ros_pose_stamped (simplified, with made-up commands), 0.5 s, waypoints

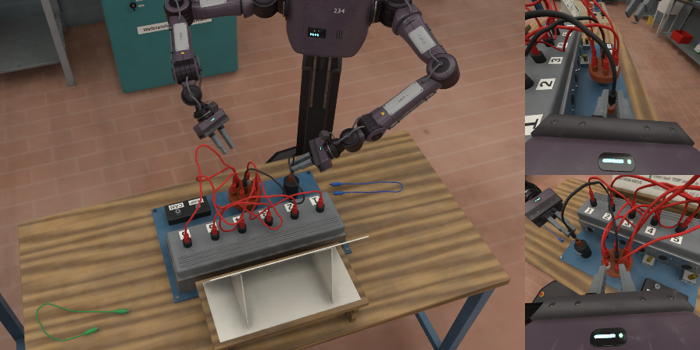R 544 -293 225, 41 60 -69, 83 -56 0, 23. L 528 -66 151, 23 -85 -47, -97 -26 0, 14. Base. Camera 1816 -38 1590, -65 -7 -76, -12 99 1
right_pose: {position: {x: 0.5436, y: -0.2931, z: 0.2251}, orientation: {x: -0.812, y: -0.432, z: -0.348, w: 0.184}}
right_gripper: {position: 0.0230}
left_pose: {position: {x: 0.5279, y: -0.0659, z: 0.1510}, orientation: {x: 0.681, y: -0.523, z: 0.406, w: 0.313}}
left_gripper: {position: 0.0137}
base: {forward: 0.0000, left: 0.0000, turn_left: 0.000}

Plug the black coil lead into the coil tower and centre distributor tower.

right_pose: {position: {x: 0.5434, y: -0.2931, z: 0.2253}, orientation: {x: -0.811, y: -0.432, z: -0.348, w: 0.184}}
right_gripper: {position: 0.0224}
left_pose: {position: {x: 0.5279, y: -0.0661, z: 0.1265}, orientation: {x: 0.680, y: -0.523, z: 0.408, w: 0.313}}
left_gripper: {position: 0.0002}
